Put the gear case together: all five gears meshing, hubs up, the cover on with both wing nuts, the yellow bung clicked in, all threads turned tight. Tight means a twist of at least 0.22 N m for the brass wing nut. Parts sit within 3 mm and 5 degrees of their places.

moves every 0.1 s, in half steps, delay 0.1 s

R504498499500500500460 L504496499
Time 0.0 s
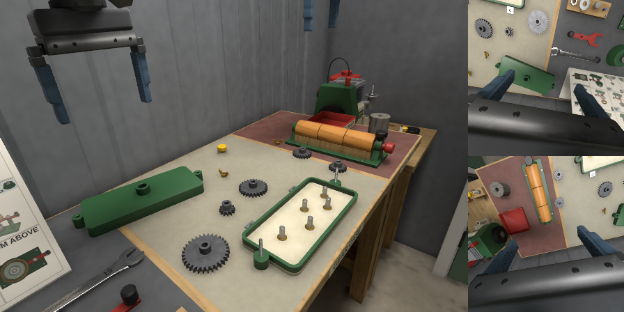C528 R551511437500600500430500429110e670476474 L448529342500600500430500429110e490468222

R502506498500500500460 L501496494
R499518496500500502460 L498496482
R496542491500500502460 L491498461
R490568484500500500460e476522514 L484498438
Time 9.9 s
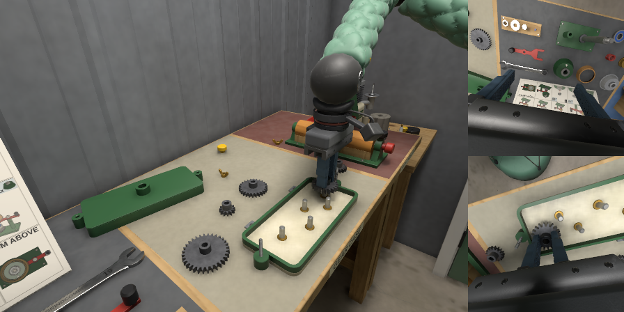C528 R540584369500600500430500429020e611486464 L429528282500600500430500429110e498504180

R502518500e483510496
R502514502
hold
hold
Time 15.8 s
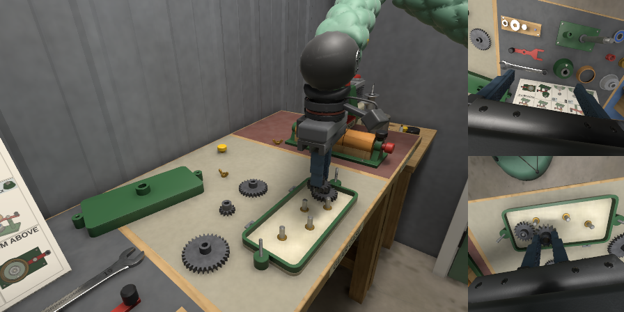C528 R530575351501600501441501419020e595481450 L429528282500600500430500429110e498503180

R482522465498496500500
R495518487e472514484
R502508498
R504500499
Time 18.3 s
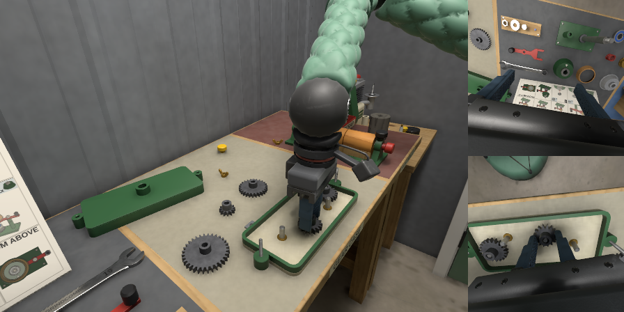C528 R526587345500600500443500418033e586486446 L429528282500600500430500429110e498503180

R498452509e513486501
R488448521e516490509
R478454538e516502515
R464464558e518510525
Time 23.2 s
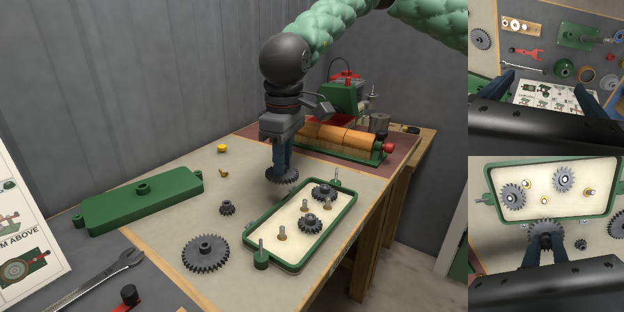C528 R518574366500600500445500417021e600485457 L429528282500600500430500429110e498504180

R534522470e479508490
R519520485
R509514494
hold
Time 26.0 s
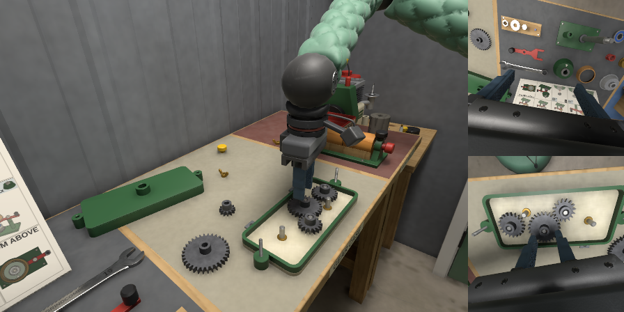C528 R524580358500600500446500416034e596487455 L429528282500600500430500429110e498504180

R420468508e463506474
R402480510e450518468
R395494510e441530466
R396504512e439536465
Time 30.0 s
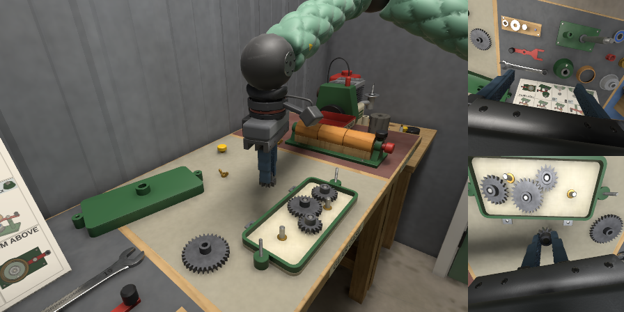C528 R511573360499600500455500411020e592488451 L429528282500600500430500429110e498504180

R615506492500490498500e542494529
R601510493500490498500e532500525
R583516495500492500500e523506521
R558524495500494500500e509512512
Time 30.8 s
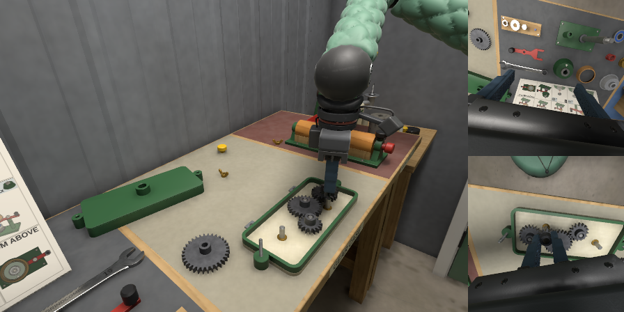C528 R539579358500600500463500407020e604486460 L429528282500600500430500429110e498504180

R502498500
hold
hold
R502504500
R504512499
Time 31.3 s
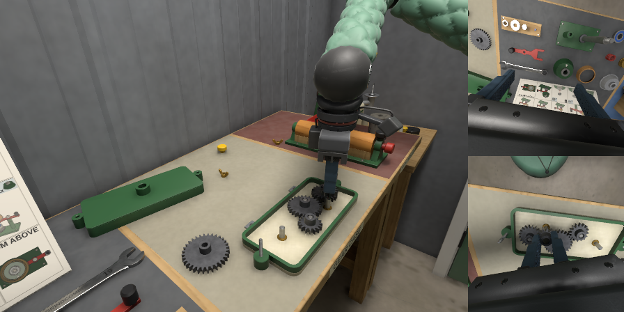C528 R539580358500600500463500407020e604487460 L429528282500600500430500429110e498504180

R504518499
R504520501500502502500
R502522502
R502520500
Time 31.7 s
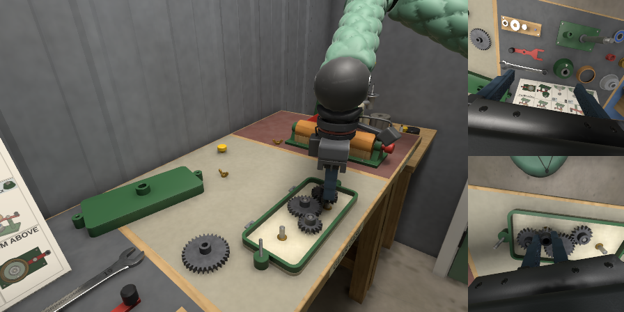C528 R539584358500600500462500407020e602488460 L429528282500600500430500429110e498504180

R502516500
R502512500e487508495
R502506500
R502500500500500500500
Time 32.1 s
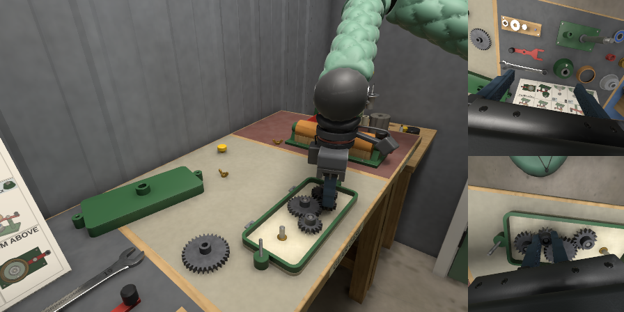C528 R539588358500600500462500407020e600490460 L429528282500600500430500429110e498504180

hold
hold
R502498500500500500513
hold
hold
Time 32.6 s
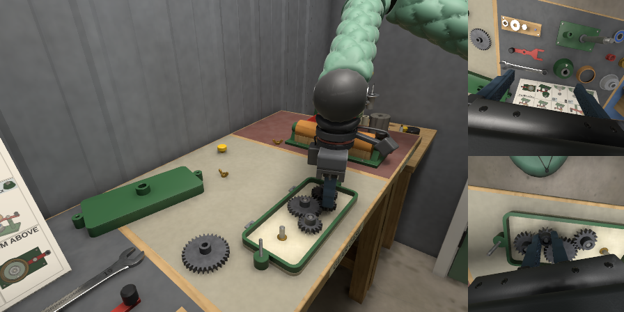C528 R539588358500600500462500407021e600490460 L429528282500600500430500429110e498504180

hold
R504490501
R504476501
R498460498
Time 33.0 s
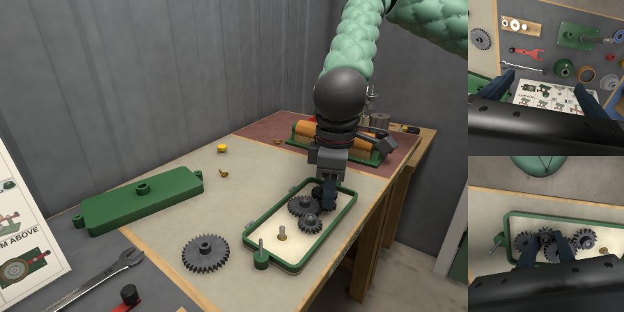C528 R539587358500600500462500407033e600490460 L429528282500600500430500429110e498504180

R488448494
R468448485500502500500e485482479
R443454474500504500500e463484465
R423468466e440498452
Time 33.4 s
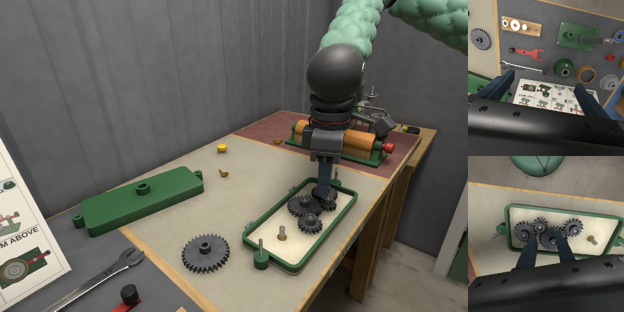C528 R532576355500600500461500408033e599485456 L429528282500600500430500429110e498504180

R409480459500504500500e426510445
R402492457500504502500e423516442
R398494456500504502500e420520438
R402496459500504502500e424522437
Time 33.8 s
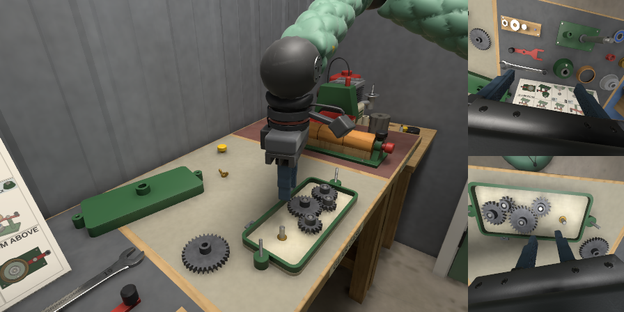C528 R511574347501600500459501409033e585486444 L429528282500600500430500429110e498504180

R400498457500504502500e423526433
R402502457498504502500e427530433
R402508459498504502500e429534430
R411516463500504502500e433536433
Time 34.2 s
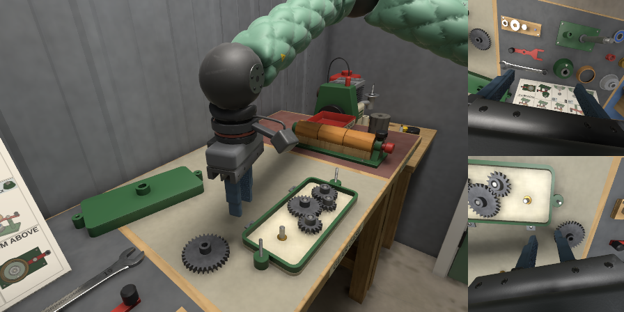C528 R492574338500600500456500410033e574489434 L429528282500600500430500429110e498503180

R432524471e444538445
R457526481500502502500e459534462
R479524490e472528478
R495514497
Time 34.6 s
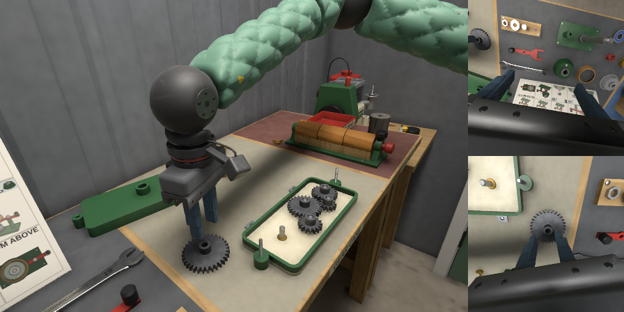C528 R478580333500600500454500411033e563495423 L429528282500600500430500429110e498503180

R502506500
hold
hold
R502506502
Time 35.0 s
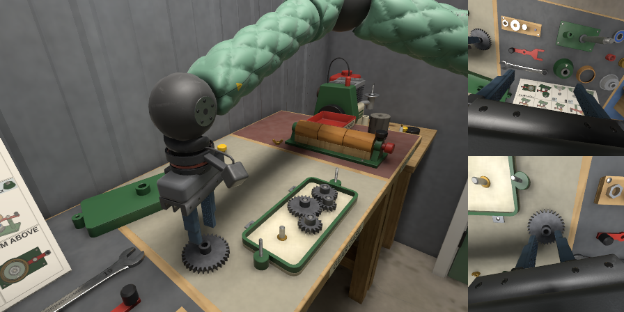C528 R478581333500600500454500411033e562496423 L429528282500600500430500429110e498503180

R502518502
R502532502
R502538500
R502530500
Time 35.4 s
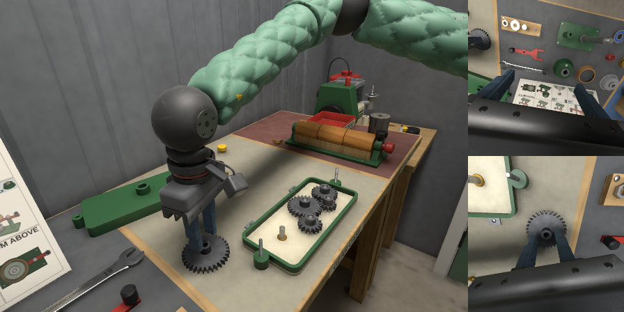C528 R478587333500600500454500411033e561498423 L429528282500600500430500429110e498503180

R502518500
hold
hold
hold
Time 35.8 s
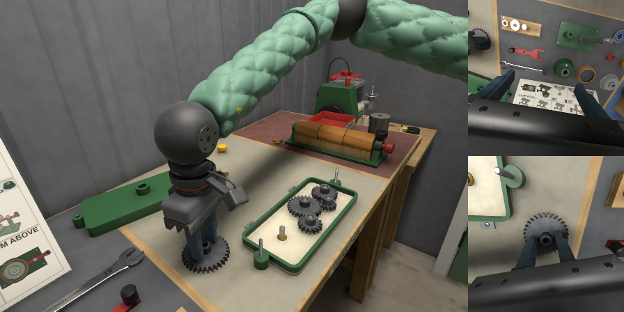C528 R478591333500600500454500411033e560501423 L429528282500600500430500429110e498503180

R502498502
R502498502500500500467
hold
hold
hold
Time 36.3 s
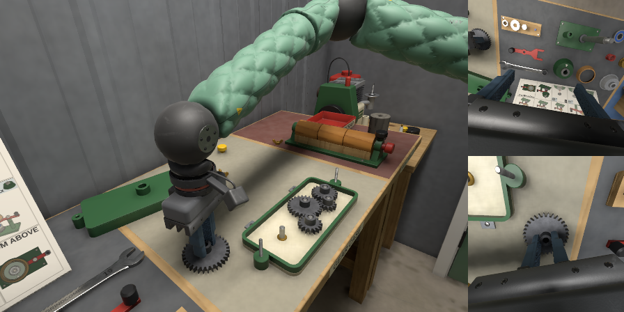C528 R478591333500600500454500411020e560501423 L429528282500600500430500429110e498503180

R504494499
R504484499
R504468499
R509446502e505482495
R517430502e512474499
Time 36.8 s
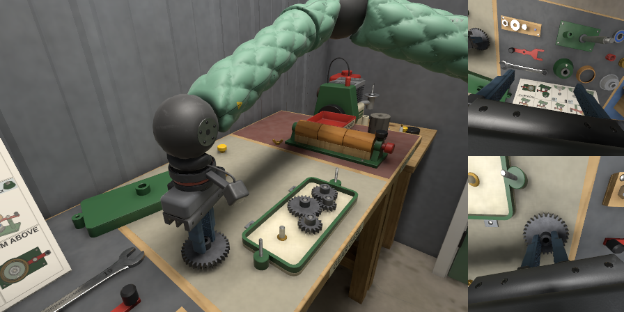C528 R478586333500600500454500411020e562498423 L429528282500600500430500429110e498503180

R534430505e521470510
R553444508500498500500e525474519
R575460514e534476531
R590474516500498500500e538480539
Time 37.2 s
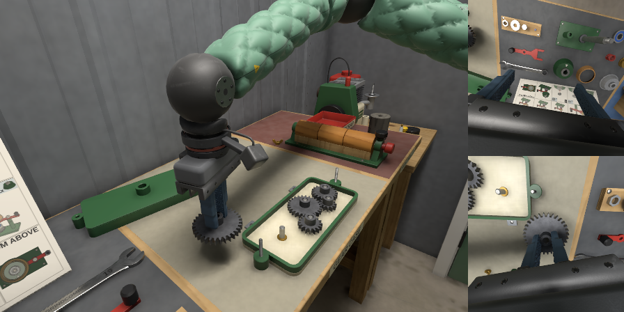C528 R486575334500600500455500411020e567492426 L429528282500600500430500429110e498503180

R600490516500498500500e538486542
R598502515e536490539
R585514513500498498500e526498531
R562520510500498498500e513506522
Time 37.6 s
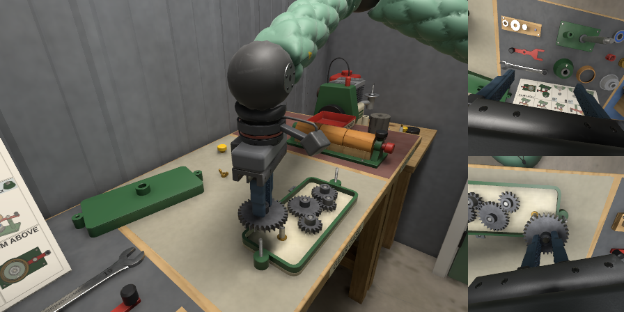C528 R506575338499600500456500410020e577487436 L429528282500600500430500429110e498503180

R536522506e501514512
R519518502e493516504
R506508501500498500500e491512498
hold
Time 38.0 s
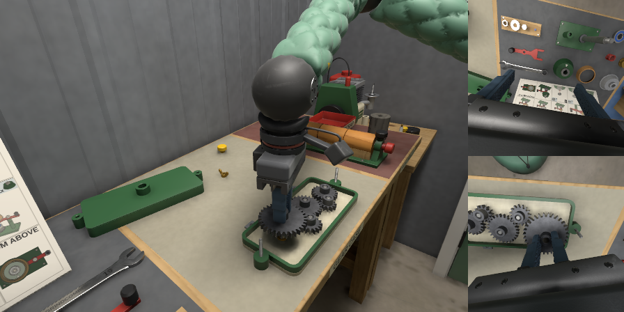C528 R512579339500600500457500410020e579487439 L429528282500600500430500429110e498503180

hold
hold
hold
hold
R502502500
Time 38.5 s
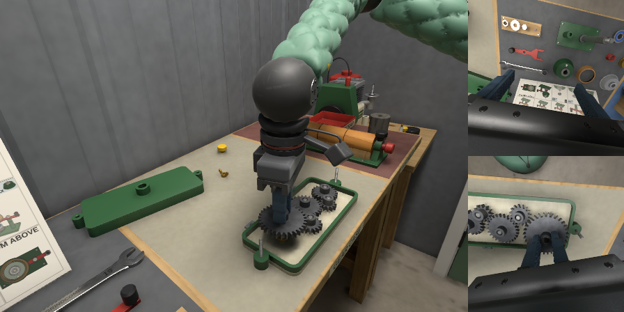C528 R512580339500600500457500409020e580487439 L429528282500600500430500429110e498503180

R504510499
R504516499
R502516500
R502518502
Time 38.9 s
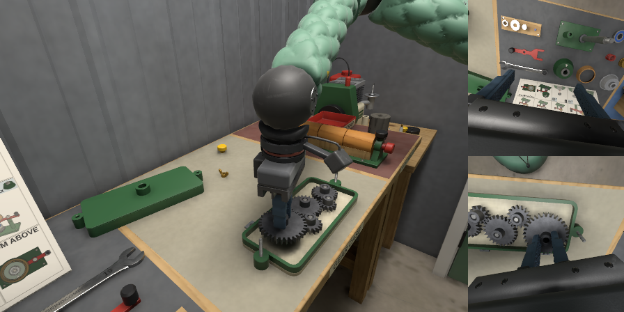C528 R512583339500600500458500409020e579489439 L429528282500600500430500429110e498503180

R504518501
R504516499
R502510500
R502504500
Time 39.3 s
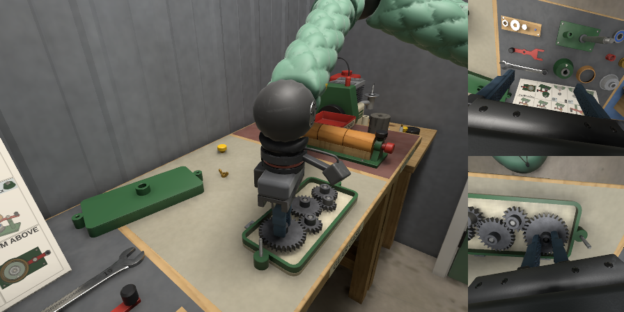C528 R512587339500600500458500409020e577491439 L429528282500600500430500429110e498503180

hold
hold
R504498499500500500528
hold
hold
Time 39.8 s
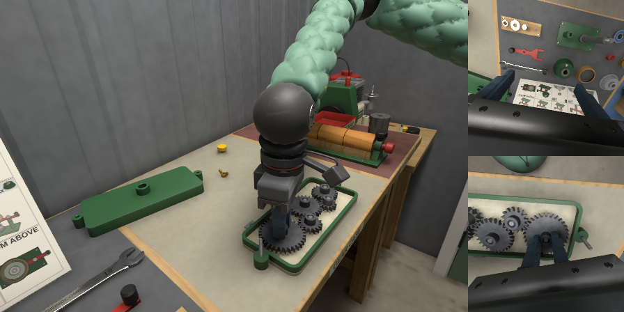C528 R512588339500600500457500409022e577492439 L429528282500600500430500429110e498503180

hold
R502494502
R502484502
R502472500
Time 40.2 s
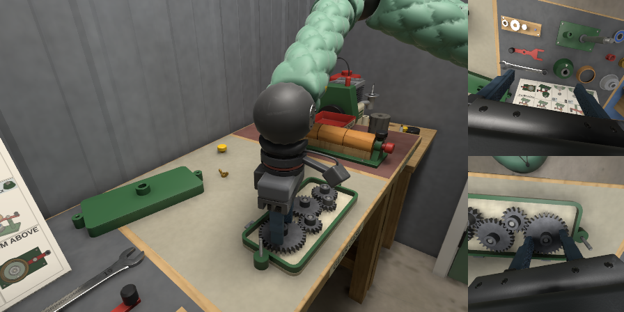C528 R512588339500600500458500409048e577492439 L429528282500600500430500429110e498503180

R497458503500502500500e503486495
R485448507500506500500e505482495
R465450518500510502500e500490492
R449460528500514500500e495502495
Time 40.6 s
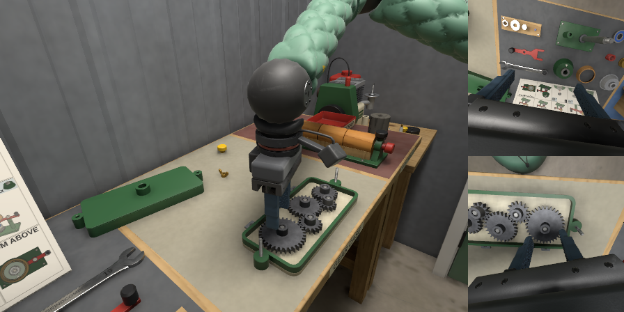C528 R510579340500600500455500411048e579488439 L429528282500600500430500429110e498503180

R427470539500516500500e486512493
R416482544500518500500e477520489
R412492545500518500500e472524484
R408494546500518502500e469526480
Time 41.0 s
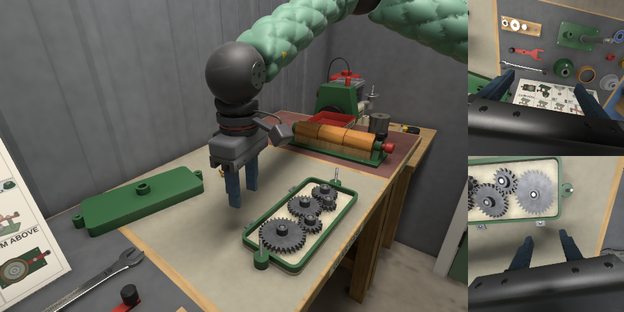C528 R493574348501600500444500417048e578488438 L429528282500600500430500429110e498503180

R410496547500518502500e466530479
R410496547500518502500e464532476
R410498547500518502500e458534471
R410498547500518502500e455534465
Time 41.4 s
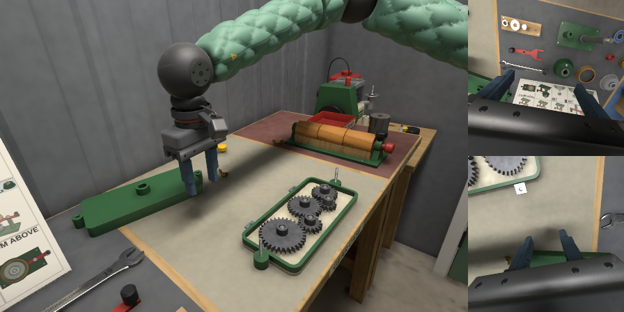C528 R473574358500600499434500425048e573493435 L429528282500600500430500429110e498503180

R410498547500518502500
R410496545500518502500
R412498545500518502500
R418498543502518502500
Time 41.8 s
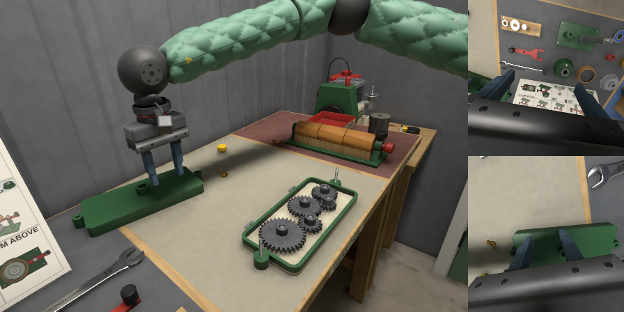C528 R454574368501600499424500435048e565499429 L429528282500600500430500429110e498503180

R428500537502516502500
R445502529500512502500
R466502520500506502500e469526462
R480502511500504502500e476520468
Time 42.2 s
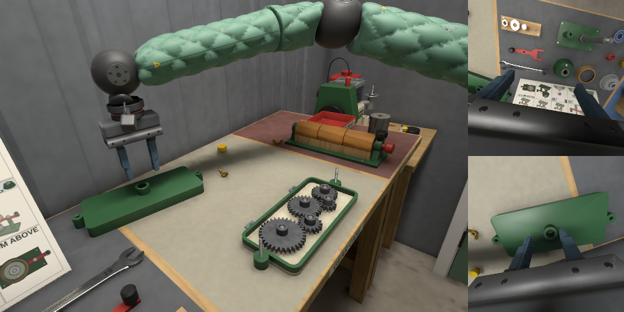C528 R439575376500600499418500443048e558505422 L429528282500600500430500429110e498503180

R493498504e483516477
Re484520485
hold
hold
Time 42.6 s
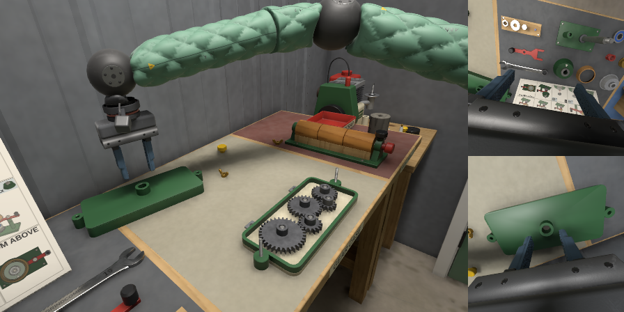C528 R437575376500600500417500444048e557506420 L429528282500600500430500429110e498503180

hold
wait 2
R504494499
hold
R504496499
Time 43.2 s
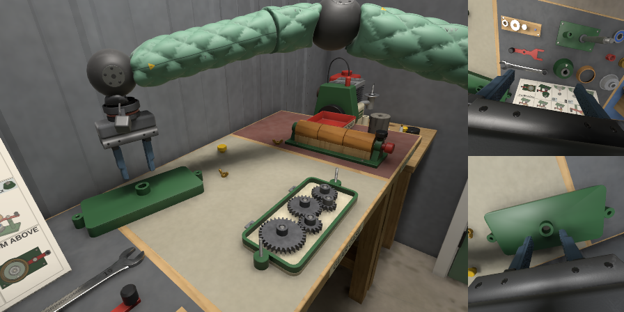C528 R437575376500600500417500444048e557506420 L429528282500600500430500429110e498503180

hold
hold
R502510500
R502524500
R504540499
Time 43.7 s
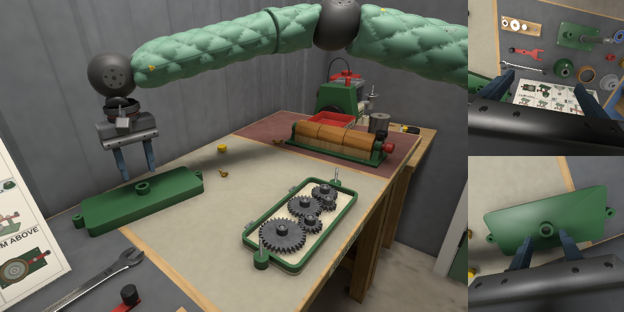C528 R437577376500600500417500444048e557506420 L429528282500600500430500429110e498503180

R504546499
R504538499
R502524500
R502508500
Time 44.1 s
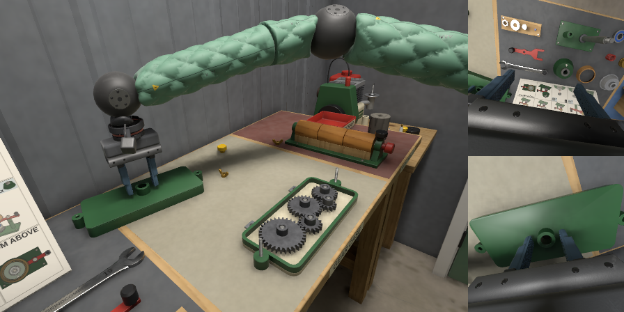C528 R437586376500600500417500444048e556511421 L429528282500600500430500429110e498503180

hold
hold
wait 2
R504496501500500500460
R504496501500500500460
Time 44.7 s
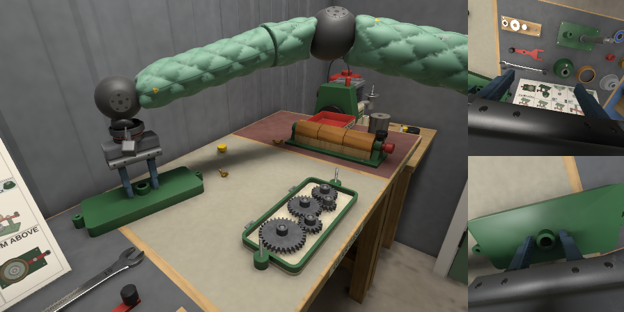C528 R437587376500600500417500444048e555512421 L429528282500600500430500429110e498503180

R502496500500500500460
R502496500500500500467
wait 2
R504490499
R504480499
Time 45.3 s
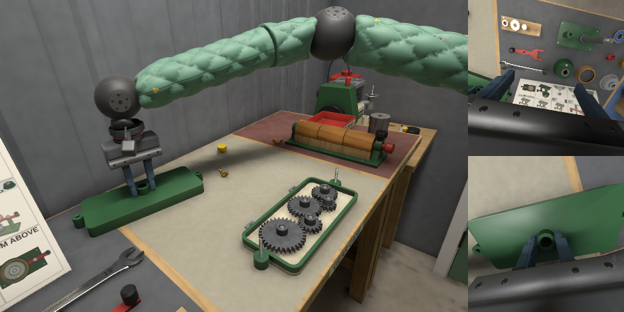C528 R437587376500600500417500444032e555512421 L429528282500600500430500429110e498503180

R506460499
R512440499
R524432497502496500500
R539436491e515468501
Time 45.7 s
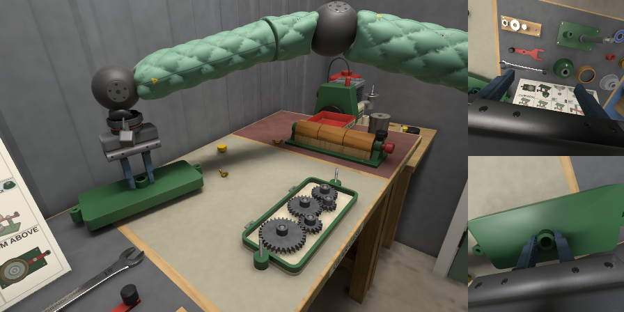C528 R438580376500600500417500444032e557508421 L429528282500600500430500429110e498503180

R556448485500494500500e522466514
R576462481500494500500e531468528
R591474477500494500500e535472537
R600484473500494500500e538474539
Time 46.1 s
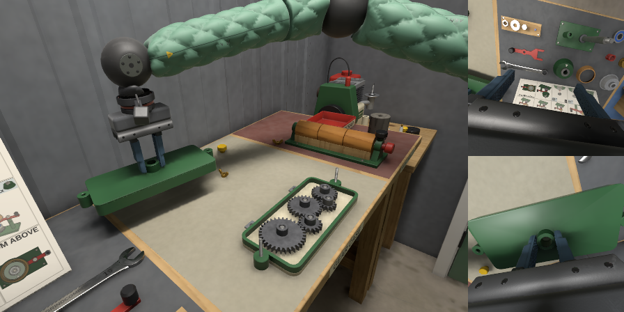C528 R449570373500600501420500440032e564499426 L429528282500600500430500429110e498503180

R604492472498492498500e537478537
R602496472498492498500e536480533
R604496472500492500500
R604494472500492500500
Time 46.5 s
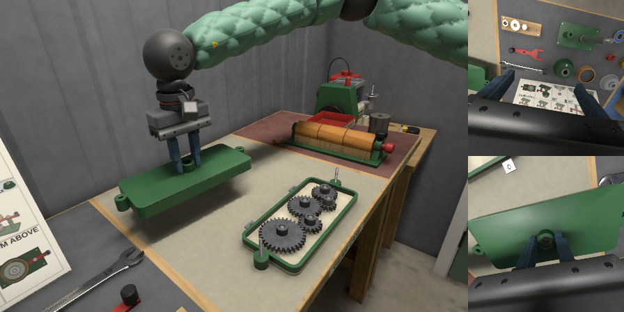C528 R472569366500600500423500436032e577489438 L429528282500600500430500429110e498504180

R608494471500492498500
R604496472500494498500e532484521
R602496472500494500500e531480518
R604496472500492500500e531482518
